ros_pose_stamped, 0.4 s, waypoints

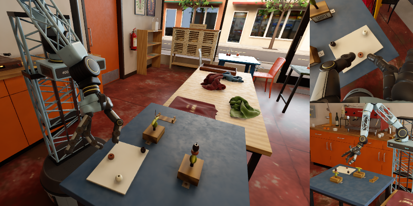R 713 -220 76, 60 -20 -77, -33 -95 0, 33, tips 0 -29 176, 30 125 157, 0 27 178, -30 125 157. Camera 1098 -504 472, -49 74 -46, 82 57 6
pose: {position: {x: 0.7129, y: -0.2203, z: 0.0758}, orientation: {x: 0.929, y: -0.156, z: 0.331, w: 0.054}}
gripper: {position: 0.0326}
thumb: {thumb_x: 0.0000, thumb_y: -0.0290, thumb_z: 0.1758}
index: {index_x: 0.0303, index_y: 0.1246, index_z: 0.1569}
middle: {middle_x: 0.0000, middle_y: 0.0269, middle_z: 0.1783}
ring: {ring_x: -0.0303, ring_y: 0.1247, ring_z: 0.1569}

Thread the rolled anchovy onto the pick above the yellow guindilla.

pose: {position: {x: 0.7281, y: -0.2227, z: 0.0435}, orientation: {x: 0.929, y: -0.156, z: 0.331, w: 0.054}}
gripper: {position: 0.0324}
thumb: {thumb_x: 0.0000, thumb_y: -0.0289, thumb_z: 0.1753}
index: {index_x: 0.0303, index_y: 0.1243, index_z: 0.1571}
middle: {middle_x: 0.0000, middle_y: 0.0274, middle_z: 0.1776}
ring: {ring_x: -0.0303, ring_y: 0.1251, ring_z: 0.1572}
